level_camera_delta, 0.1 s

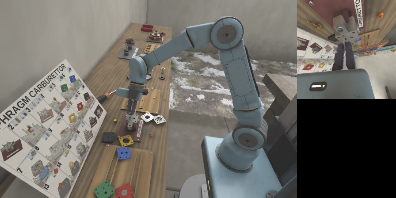R -31 489 553, -13 87 -48, 96 -1 -29, 7. Camera 579, 5 60 80, 100 -8 0

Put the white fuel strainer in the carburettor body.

R500504500500500500500
